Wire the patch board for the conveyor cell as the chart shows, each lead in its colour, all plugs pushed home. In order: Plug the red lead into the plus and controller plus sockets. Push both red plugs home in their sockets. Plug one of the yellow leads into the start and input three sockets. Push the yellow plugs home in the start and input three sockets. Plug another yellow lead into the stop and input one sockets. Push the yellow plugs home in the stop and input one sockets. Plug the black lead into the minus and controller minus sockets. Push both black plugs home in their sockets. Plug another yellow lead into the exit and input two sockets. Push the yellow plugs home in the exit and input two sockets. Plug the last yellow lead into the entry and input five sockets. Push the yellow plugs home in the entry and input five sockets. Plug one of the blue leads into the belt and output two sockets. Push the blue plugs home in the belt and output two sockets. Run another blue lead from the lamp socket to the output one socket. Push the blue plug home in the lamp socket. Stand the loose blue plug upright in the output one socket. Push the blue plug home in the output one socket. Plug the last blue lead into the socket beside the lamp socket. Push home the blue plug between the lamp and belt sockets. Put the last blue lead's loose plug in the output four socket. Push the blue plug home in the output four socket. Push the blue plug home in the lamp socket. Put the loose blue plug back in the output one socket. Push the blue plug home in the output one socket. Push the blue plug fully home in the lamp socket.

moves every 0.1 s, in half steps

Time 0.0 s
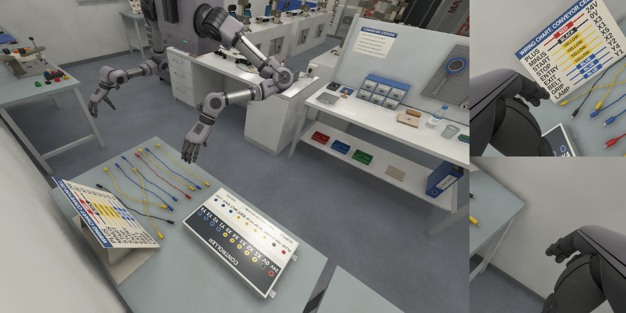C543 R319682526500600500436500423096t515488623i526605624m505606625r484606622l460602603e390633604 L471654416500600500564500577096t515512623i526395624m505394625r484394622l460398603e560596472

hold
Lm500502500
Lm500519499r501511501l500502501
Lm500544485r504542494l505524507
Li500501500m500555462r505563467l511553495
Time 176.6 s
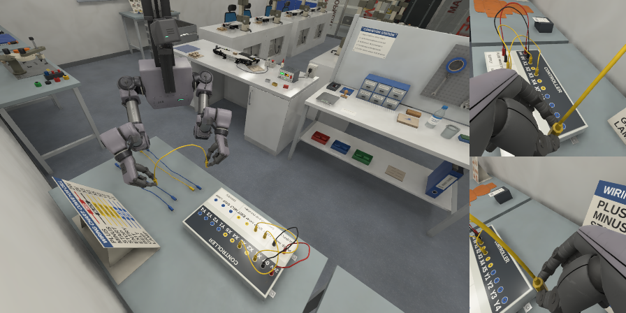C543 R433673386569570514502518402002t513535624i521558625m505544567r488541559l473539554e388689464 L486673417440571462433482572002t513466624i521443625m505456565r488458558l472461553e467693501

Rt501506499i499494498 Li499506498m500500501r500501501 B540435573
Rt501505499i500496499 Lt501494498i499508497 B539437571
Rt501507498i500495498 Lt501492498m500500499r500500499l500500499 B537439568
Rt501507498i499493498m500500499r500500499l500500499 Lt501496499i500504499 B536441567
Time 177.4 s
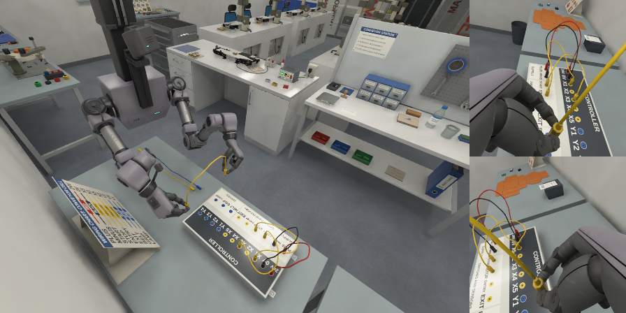C543 R468673360560571538537518409001t512535624i521558625m505544566r488541558l473539553e399689414 L506673408458571443412482544002t513466624i521443626m505455565r488458558l472461553e457693478

Rt502510497i499490497m500501498 Lt501495499 B527454551
Rt502511497i499489496m500501498 B525456549
B523460546
Rt503507498i500493497 Lm500500501r500500501 B521464541
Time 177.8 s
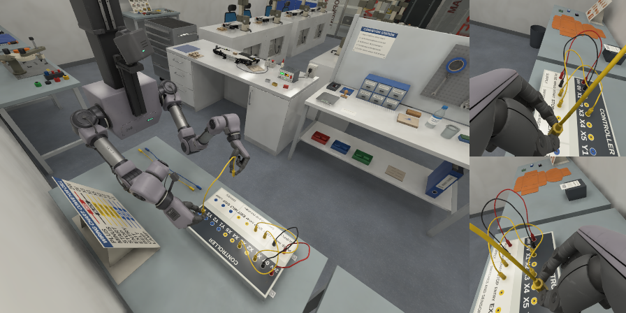C543 R486673352553571547551518416000t512536624i521557625m505545563r488542556l472540551e407689398 L516673406467571437406482529001t512466624i521444625m505456566r488458558l472461553e456693470

Rt503506498i499495498 B519467537
Rt504505499i500496499m500499501 B516471531
Rt503504499m500499502r500500501l500499501 B514475527
Rm500499503r500499502l500499502 B512479524
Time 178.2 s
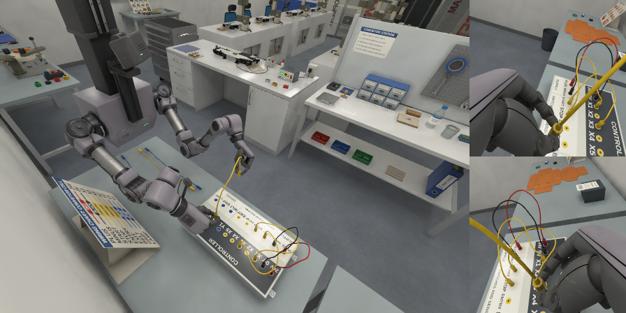C543 R497673350548571552559518421001t513535624i521558626m505544564r488542556l472540551e414689387 L521673406473571435404482520001t512466624i521444625m505456567r488458559l472461553e456693463

Rt501505499 B510483519
B507487514
B505491509
R498500501 B502496505
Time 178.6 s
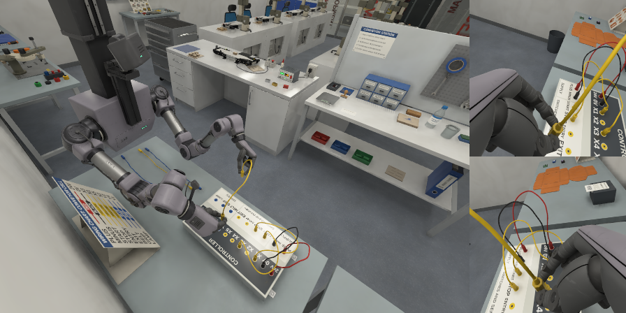C543 R502673349546571554562518424001t513535624i521558626m505544566r488541558l473539553e418689383 L524673406476571433403482516001t512466624i521444625m505456567r488458559l472461553e456693460

hold
hold
hold
hold
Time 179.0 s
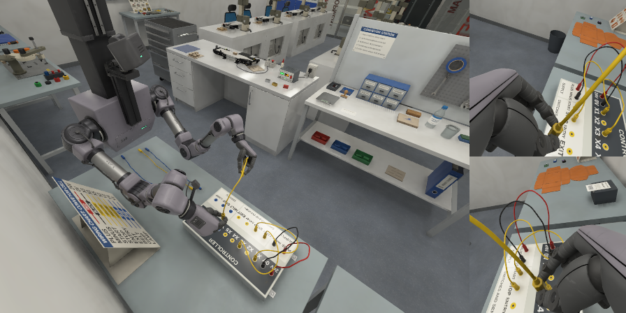C543 R502673349546570554562518424001t513535624i521558626m505544566r488541558l473539553e418689383 L524673407477571434403482515001t512466624i521444625m505456567r488458559l472461553e456693461

hold
hold
hold
hold
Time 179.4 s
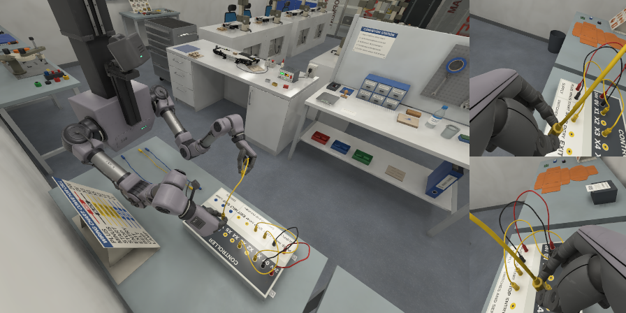C543 R502673349546570554562518424001t513535624i521558626m505544566r488541558l473539553e418689383 L524673407477571433403482515001t512466624i521444625m505456567r488458559l472461553e456693460

hold
R501514487500504500500 L501514494500502500500
R503528476500510500500t501506498i500494498r500500501 L503528486500506500500t502494498i500506498
R507540467500522500500t501507498 L501540473501510502500t502493498m500500499r500500499
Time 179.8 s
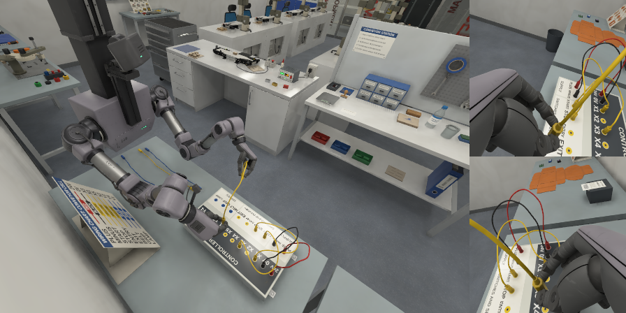C543 R503677346548570552559518421001t513535624i521558626m505544566r488541559l473539553e417690382 L525677405475571434403482518001t512466624i521444625m505456567r488458559l472461553e456694461

R514542467500534500500t501508498i500492497m500500499r500501500l500500499 L500542464501514502500t502492498i499507498l500500499
R521546467500538500500i499491497r500501499 L501544458500518500500m500499498r500500498
R528546469500540500500t502510497i499490496m500501498r500501498l500501499 L504544459498518501500t502493498
R532546472500540500500t502512497i499489496l500501499 L503544457498518501500t502492498i499509497m500499498
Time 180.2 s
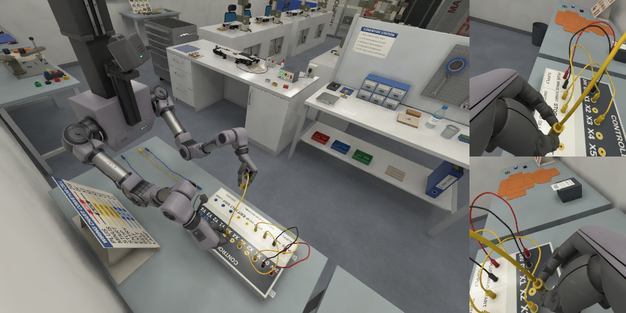C543 R507685339559570540539519410000t512536624i521557625m505544565r488542558l472539552e418693387 L524685398467571438406481528001t512466624i521444626m505455565r488458558l472461552e456694461

R535546477499540498500t503513496i499488495r500500498l500501499 L503544457500518500500t502490497i499510496r500499499l500499499
R538546482499540498500t504515495i499487495m500500499 L501544458500518500500t502488496i499512495r500499499
R541546489500540500500t505515495i499485494 L499546460501518502500t503487496i499513495m500500499
R542544498500540500500 L499544462501518502500t504485495i499514494r500500499l500500499
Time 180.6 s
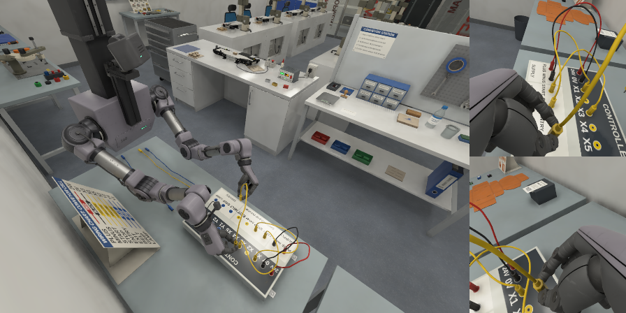C543 R516695334568570521510519402000t511537624i521557625m505545563r488542556l472540551e421693393 L524695388457571444411480542000t511465624i521445625m505455563r488457556l472460552e457692460

R545548506500540500500r500501500 L498546461500518500500
R549554515499534498500 L498554468498514501500i499514494
R548560521499524498500 L501560476498510501500
R540562524498514501500 L501560487
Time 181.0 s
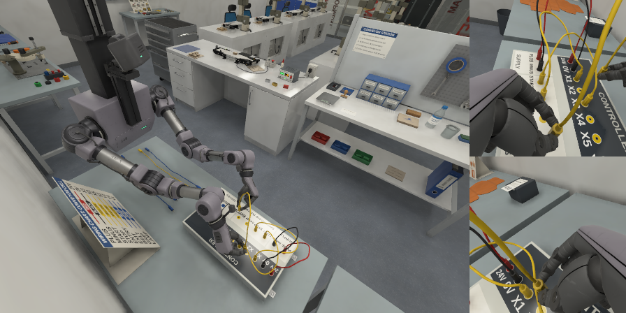C543 R525707337571570506490519402000t511537624i521557625m505545563r488543556l472540551e425688399 L524706382451570448416479550000t511465624i521445625m505455563r488457556l472460551e459690460

R528552524 L501550494
R516540516t506516495 L499542498t505487496i499512495
R504532507t505511497i499489496l500500499 L500532500t504492498i499508497m500500499
R501520502t504507498i499493498 L500518500t504494499i499506498m500501500
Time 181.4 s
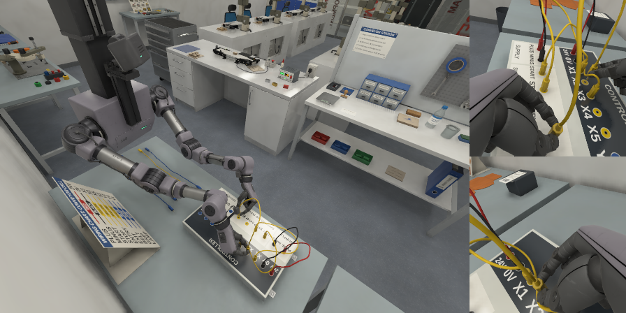C543 R528714339571570505488518402000t512537624i521558625m505545563r488543556l472540551e426687400 L524714382452570448416479550001t512465624i521444625m505455563r488457556l472460551e458692461

Rr500499500l500499500 Lm500500501r500500501l500500501
Rm500500501r500499501 Lt503493498
Rl500500501
hold
